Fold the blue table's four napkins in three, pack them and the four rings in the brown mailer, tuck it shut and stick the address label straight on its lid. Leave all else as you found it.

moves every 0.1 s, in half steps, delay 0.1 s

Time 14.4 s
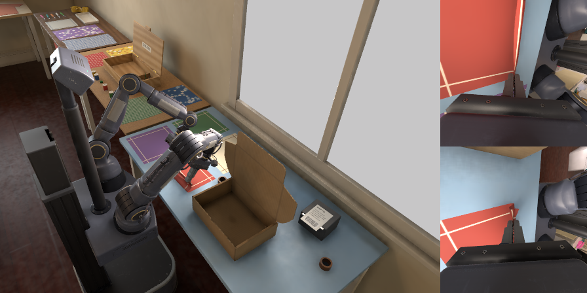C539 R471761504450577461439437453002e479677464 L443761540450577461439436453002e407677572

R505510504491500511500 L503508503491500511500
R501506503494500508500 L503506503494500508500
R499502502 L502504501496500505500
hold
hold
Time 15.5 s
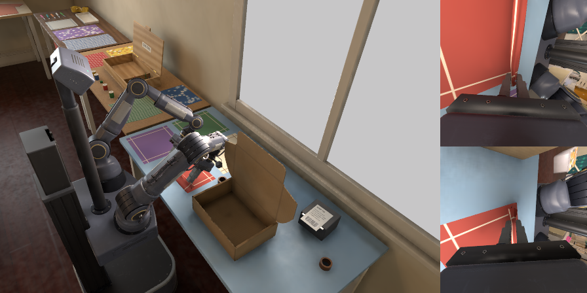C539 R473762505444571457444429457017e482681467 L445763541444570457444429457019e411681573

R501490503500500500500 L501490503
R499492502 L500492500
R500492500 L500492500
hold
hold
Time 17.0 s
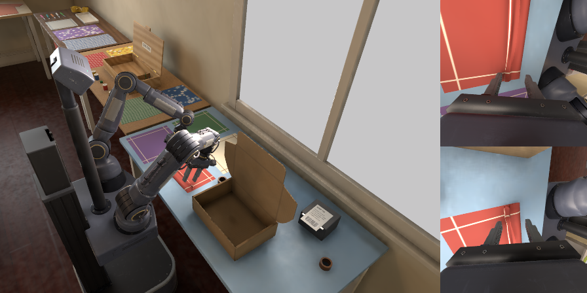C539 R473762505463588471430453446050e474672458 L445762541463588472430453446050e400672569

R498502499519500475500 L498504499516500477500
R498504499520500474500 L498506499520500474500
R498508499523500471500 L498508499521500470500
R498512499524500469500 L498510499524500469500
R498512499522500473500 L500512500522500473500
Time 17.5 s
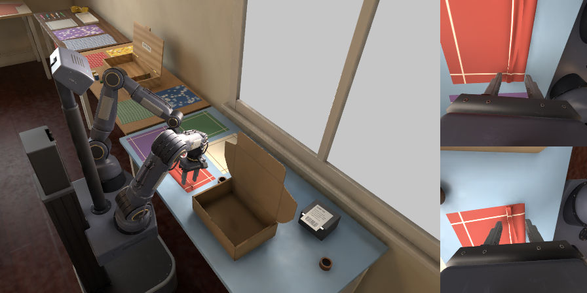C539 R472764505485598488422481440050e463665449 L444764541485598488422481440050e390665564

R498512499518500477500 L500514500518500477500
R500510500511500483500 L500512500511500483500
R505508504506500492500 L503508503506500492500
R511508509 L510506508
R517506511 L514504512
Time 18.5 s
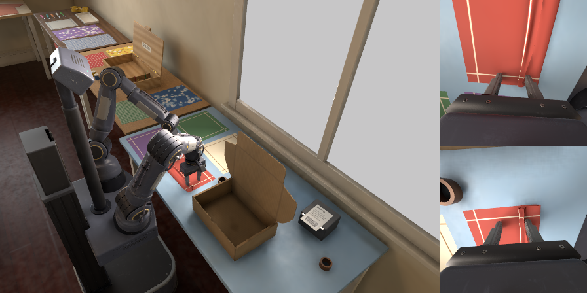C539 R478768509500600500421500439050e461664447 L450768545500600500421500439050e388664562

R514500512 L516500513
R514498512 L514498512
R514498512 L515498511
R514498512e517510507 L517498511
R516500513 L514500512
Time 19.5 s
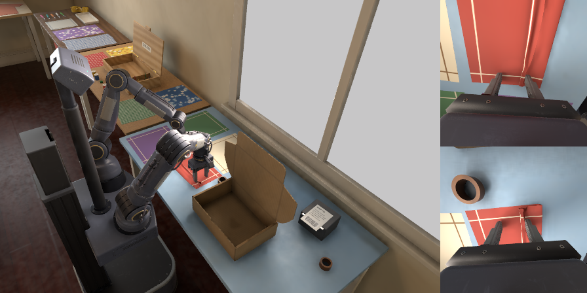C539 R486768515500600500421500439050e467667451 L458768551500600500421500439050e393666564

R508498508 L508498508
R505498504 L505498504
hold
L500498500
hold
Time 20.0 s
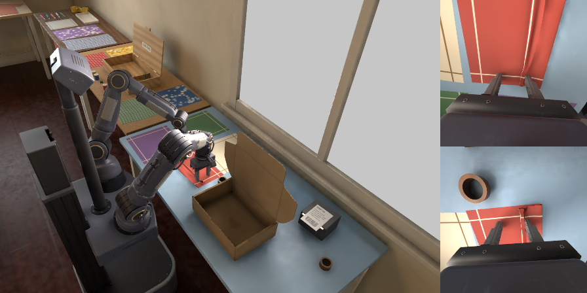C539 R488768517500600500421500439050e468668453 L460768553500600500421500439050e395667564

hold
R496494498 L496494498
R493488495 L493488497
R490480494 L490482494
R489476491 L489478491
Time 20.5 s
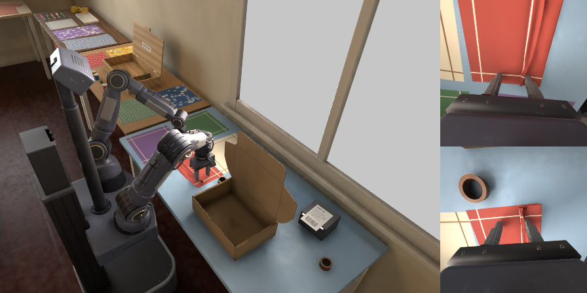C539 R488766516500600500421500439050e467668452 L459766553500600500421500439050e394667564

R489478491 L489476491
R490478492 L489478491
R492482494 L490482494
R493486497 L492486494
R494492498
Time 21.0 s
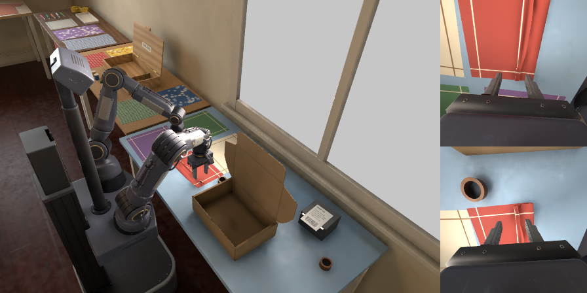C539 R485761514500600500421500439050e464666449 L457761551500600500421500439050e390665563

hold
hold
hold
R493498495501500498493 L493498495500500500493
R489498491 L489498491501500498500
R483498489502500496500 L483498489502500496500
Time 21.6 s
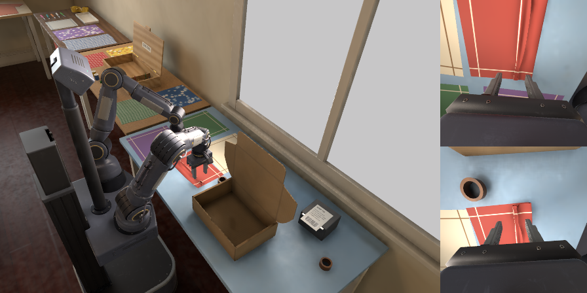C539 R485761514500600500421500439050e463665448 L456761550500600500421500439050e389664563

R481500488503500497500 L481498488503500497500
R480500485503500497500 L480500485503500497500
R480500485 L482500486501500498493
R483504489501500498493 L483504489501500498500
R487510490 L487510490500500500493
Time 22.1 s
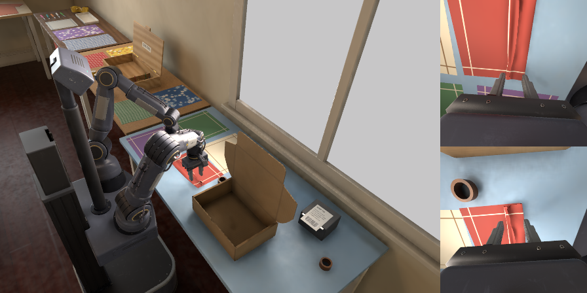C539 R480761510503600502421503439036e458663444 L452761546503600502421503439036e385662561

R492516492500500500493 L492518492
R495520496 L495522496500500500493
R498520499500500500493 L496520498
R499518502 L497518501500500500493
R500514500500500500493 L501514503
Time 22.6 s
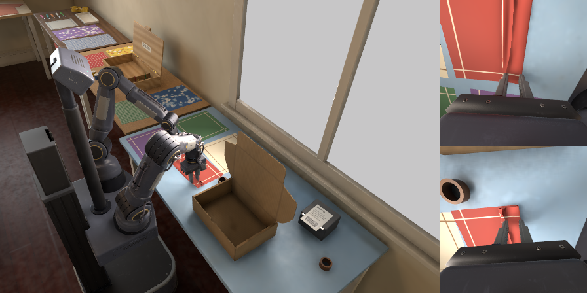C539 R479765509503600502421504439022e459664445 L451766545503600502421503439016e386663561

R500512500 L501510503500500500494
R500506500500500500494 L500504500
L498502499500500500497
R500498500501500498497
hold
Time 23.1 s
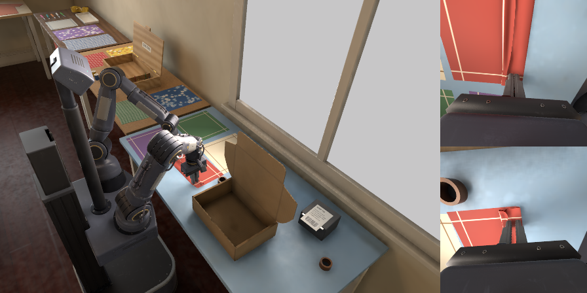C539 R479768510502600502421503439001e461664446 L451768546502600502421503439000e388663561

R498498499500500500500
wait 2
R498500499 L498500499
hold
R498502499 L498502499
R498502499 L498502499
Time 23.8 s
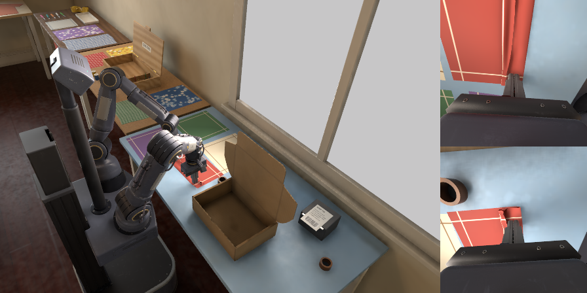C539 R479768510503600502421504439000e461664446 L451768546502600502421503439000e388664561

R498502499 L498502499
R498502499 L498502499
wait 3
R498502499500500500540 L498502499500500500540
R498502499500500500540 L498502499500500500540
R498502499500500500540 L498502499500500500540
R498502499500500500540 L498502499500500500540
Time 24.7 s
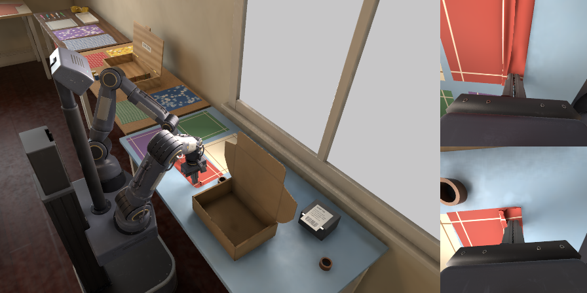C539 R479768510503600502421504439008e461664446 L451768546503600502421503439010e388664561

R498502499500500500540 L498502499500500500540
R498502499500500500534 L497502501500500500533
hold
hold
R496502498 L496502498
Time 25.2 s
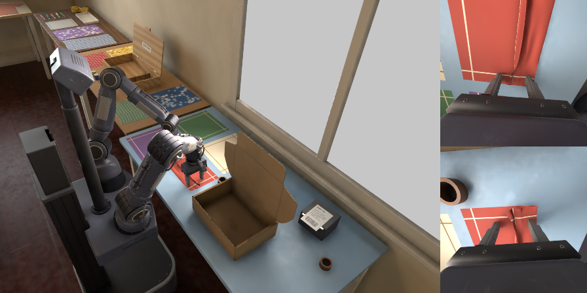C539 R479768510503600502421503439063e461664447 L451768546502600502421503439058e388664562

hold
hold
hold
hold
R498500499 L498500499
hold
R498502499 L498502499
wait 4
R498492499500500500500 L497492501
R496482500499500502500 L496482500500500500500
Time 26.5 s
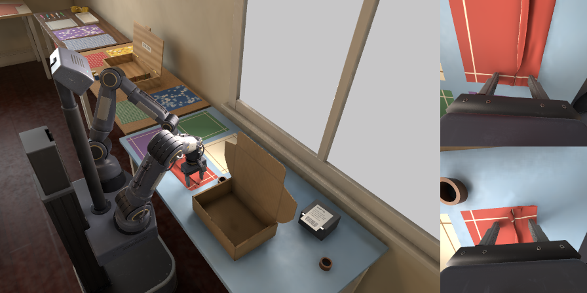C539 R479768510502600502421503439063e461664447 L451768546502600502421503439064e388664562

R495470502497500501500 L495470502499500502500
R494466504497500501500 L497466503498500504500
R496470505499500502500 L497468503
R497476503499500502500 L496476500497500501500
R497486501499500502500 L497486501
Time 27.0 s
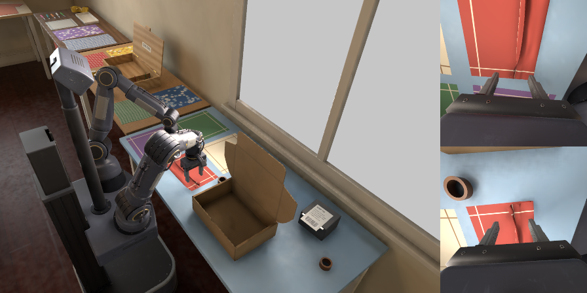C539 R478761510501600500421501439063e459663445 L450761547500600501421501439064e385663562

hold
R498500499
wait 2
L498500499
R495498502500500500493 L497500503500500500493
R489498506 L492500510
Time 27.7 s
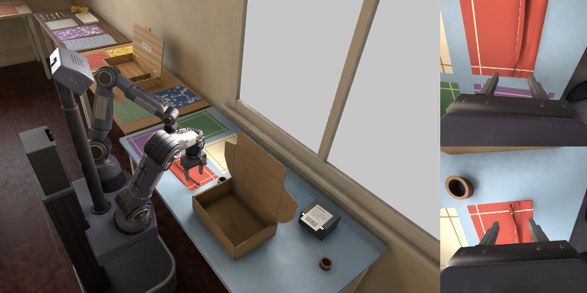C539 R478760511500600500421500439063e458663445 L450760547500600500421500439064e384662562

R481500509 L489498517
R475500513501500498500 L486498522
R470500515501500498493 L484498528
R466500518501500498500 L482498532500500500493
R466500518501500498493 L481500531
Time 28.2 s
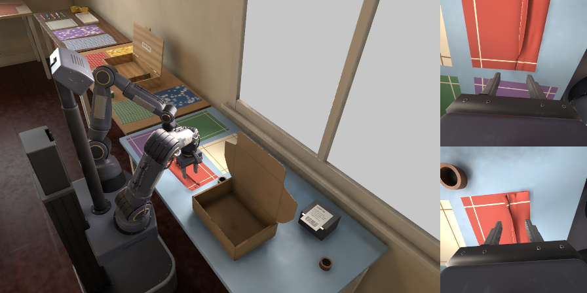C539 R473760514501600500421501439050e458663446 L447760552500600500421500439051e380662563

R465500520 L481500531502500501493
R463500521503500499493 L481498529
R463500521 L485498526500500500493
R467500521501500498493 L486498522
R471500518 L488498519500500500493
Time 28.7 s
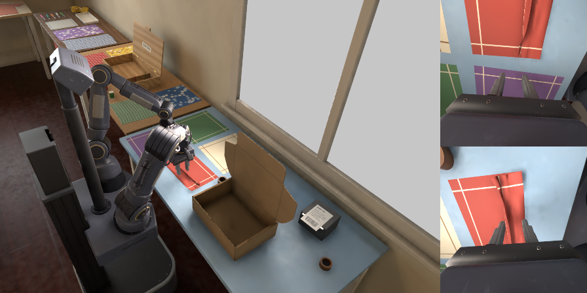C539 R464760519502600502421503439030e458663450 L443760560500600500421500439036e376662564

R473506517500500500493 L491498511
R477518514 L495500507500500500493
R485526511500500500493 L497500503
R494524504 L497500501500500500496
R497522501502500501494
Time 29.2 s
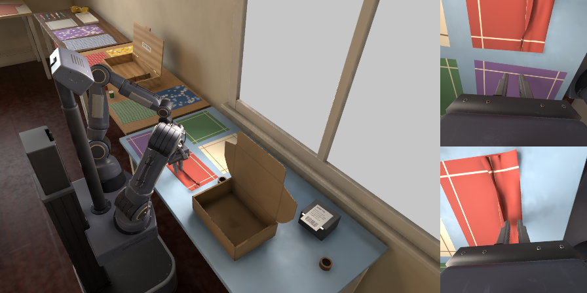C539 R459765523503600501421503439015e459664457 L442760562500600500421500439018e374662565

R500518500 L497498501
R501510498500500500497
hold
R498500499500500500497
hold
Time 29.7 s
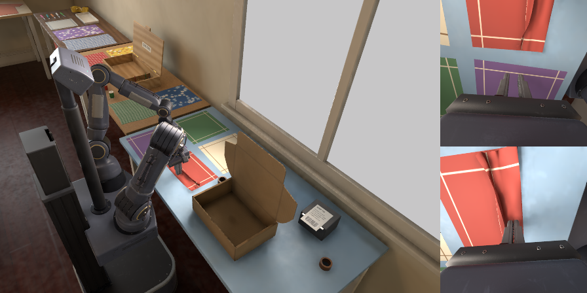C539 R459767523502600501421503439000e460664458 L441760563500600500421500439018e374662565

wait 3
R498502499
hold
R500502500
R501502498
hold
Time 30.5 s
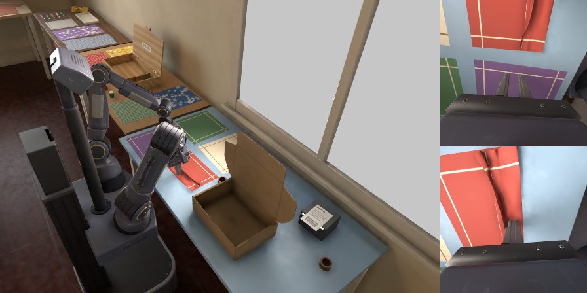C539 R459768523502600502421503439000e461664458 L441760563500600500421500439018e374662565

R499502497
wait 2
R499502497500500500540
R499502497500500500540
R499502497500500500540
R499502497500500500540
R499502497500500500540
R499502497500500500540
R498502499498500499534
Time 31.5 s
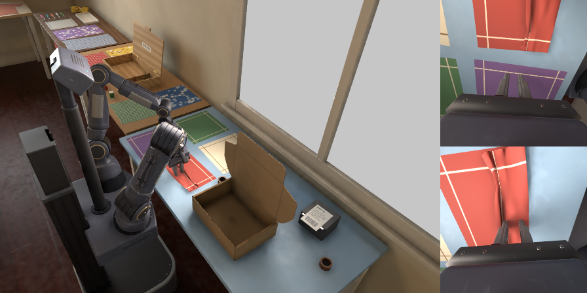C539 R459768523502600502421503439030e461664458 L441760563500600500421500439018e374662565

hold
hold
hold
hold
hold
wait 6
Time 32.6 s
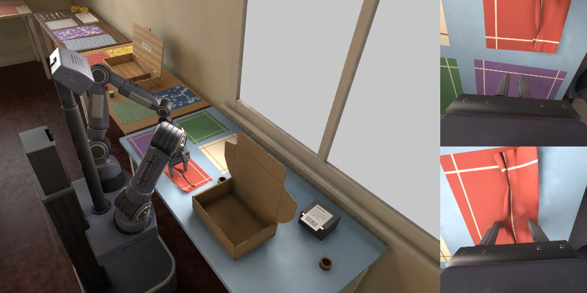C539 R459768523502600501421502439064e461664459 L441760563500600500421500439018e374662565

hold
hold
R499492497
R500482496
R502472496500498500500
R502468496499498502500
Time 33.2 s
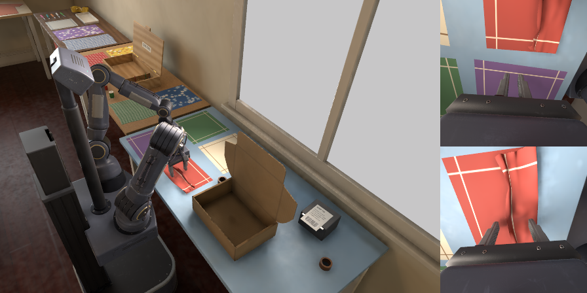C539 R459766523502600501421502439064e460664458 L441760563500600500421500439018e374662565

R501472498498500504500
R501476498
R499488497
hold
hold
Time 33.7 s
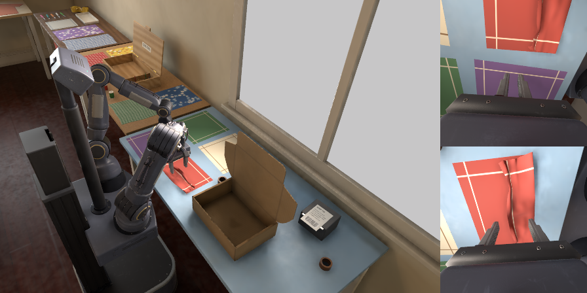C539 R459760523500600500421500438064e459663454 L441760563500600500421500439018e374662565

hold
R516500498500498500493 L509500495
R535500495 L519502491
R552500494500500500500 L531502487
R560500492 L537502485500498500500
R566500493500500500493 L541502485
R569500490 L544504484
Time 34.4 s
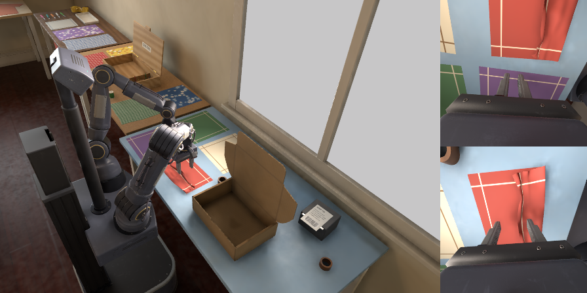C539 R469760522500600500421500438057e461664454 L447760560500600500421500439018e379663565

R570500493501500498493 L546504484
R566502493 L543504485
R555502493500500500493 L538506488
R542504494 L530508491
R533512494500500500493 L525514493
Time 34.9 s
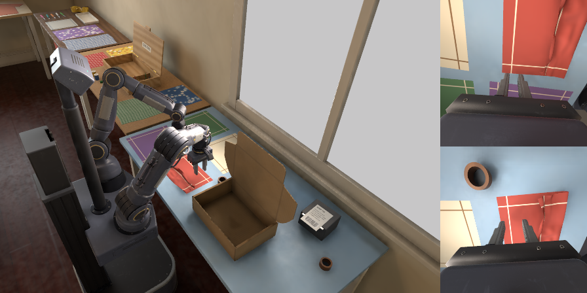C539 R486761520500600500422500438036e465666454 L459762557500600500421499438018e390666565

R524520495 L521520496
R517526496501500498493 L517524496
R510524498 L512520498
R505516498500500500496 L505512498
hold
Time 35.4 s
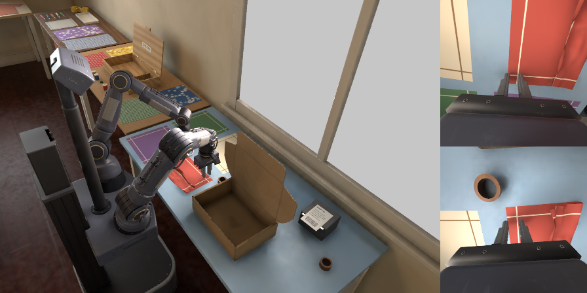C539 R493767519500600500422500438018e469669456 L464767556500600500421500438018e397669565

hold
hold
R498500499 L498500499
R498504499 L498504499
R498510499 L498510499
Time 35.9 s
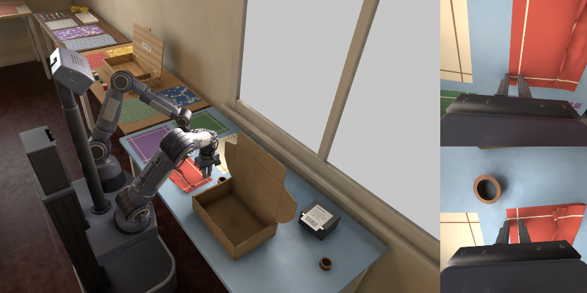C539 R493767519500600500422500438018e469669456 L464767556500600500421500438018e397669565

R498510499 L498510499
R498510499 L498510499
hold
R498508499 L498508499
R498506499 L498506499
R498504499 L498504499
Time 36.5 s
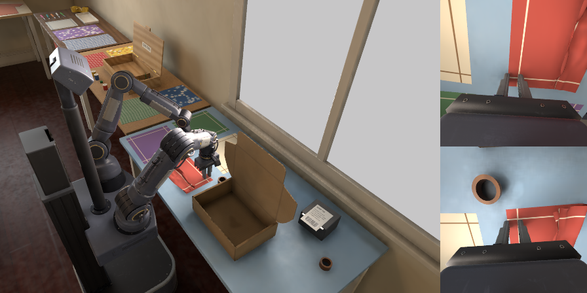C539 R493768519500600500422500438018e469669456 L464768556500600500421500438018e398669565

hold
hold
R498504499500500500493 L498504499500500500493
hold
hold
R498502499500500500504 L498504499500500500504
hold
R498504499500500500496 L498504499500500500496
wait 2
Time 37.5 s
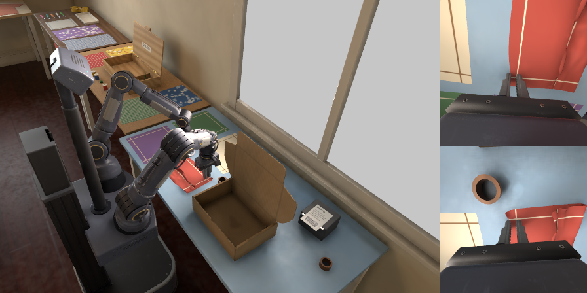C539 R493768519500600500422500438012e469669456 L464768556500600500421500438012e398669565

R498504499500500500504 L498504499500500500504
R498504499500500500504 L498504499500500500497
R498504499500500500504
hold
L498504499500500500504
hold
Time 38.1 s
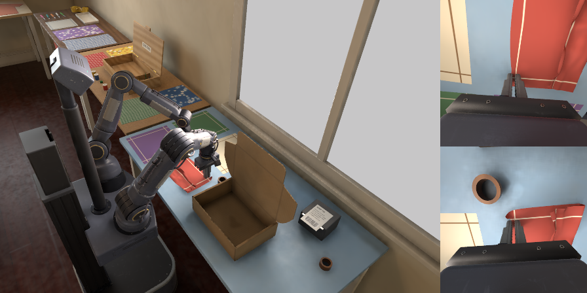C539 R493768519500600500422500438002e469669456 L464768556500600500421500438001e398669565

R498504499500500500490 L498504499500500500490
hold
hold
hold
hold
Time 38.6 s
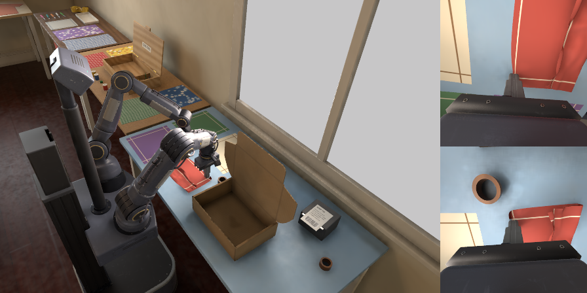C539 R493768519500600500422500438000e469669456 L464768556500600500421500438000e398669565

R498502499
hold
R498504499
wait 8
R496498498 L496498498
R495492496 L494492498
R495486496 L494486498
R494484498 L495484496
hold
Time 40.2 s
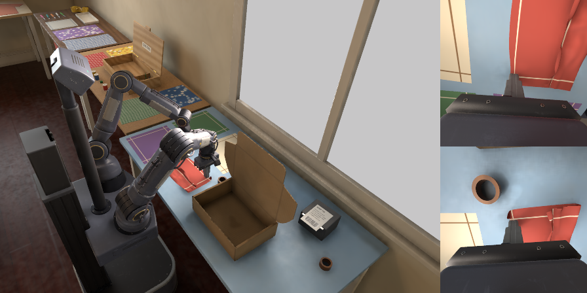C539 R492767519500600500422500438000e468669455 L464767555500600500421500438000e397668565

R498496499 L498496499
hold
hold
hold
R500498500
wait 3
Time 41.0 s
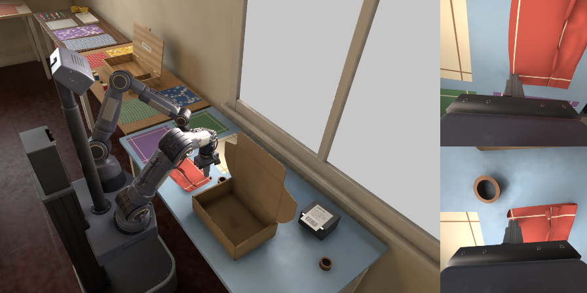C539 R492766519500600500422500438000e468668455 L463766555500600500421500438000e396668565

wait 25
R494500498500500500531 L497500497500500500531
R493502495 L493502495
R490504494 L490504494
R490504492 L490504494
R492504494 L490504494
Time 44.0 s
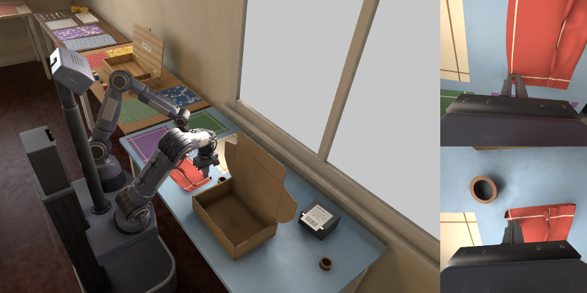C539 R491767518500600500422500438007e468668455 L462767554500600500421500438015e396668565

R493504495 L492504494
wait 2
R498498499
hold
R498500499 L498500499
R498504499 L498504499
R498508499 L498510499
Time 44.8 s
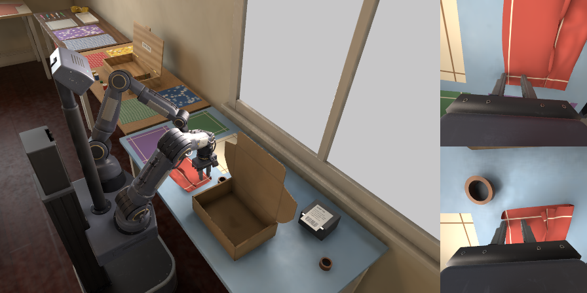C539 R490767517500600500422500438031e467668454 L461767553500600500421500438031e396667564

R498510499 L498512499
R498510499 L496512498
L496510498
R498508499 L496508498
R498506499 L496506498
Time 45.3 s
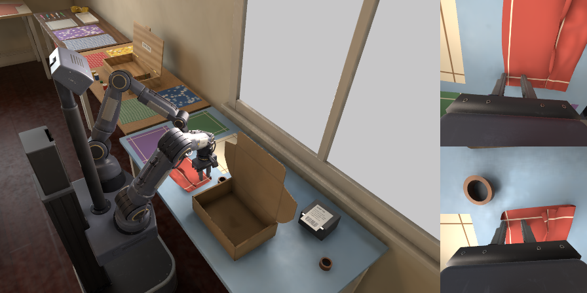C539 R490768517500600500422500438031e468668455 L461768553500600500421500438031e396668565

R498504499
hold
L496504498
hold
hold
R498504499500500500493 L496504498500500500493
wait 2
R498504499500500500504 L498506499500500500504
R498504499500500500493
L498504499500500500493
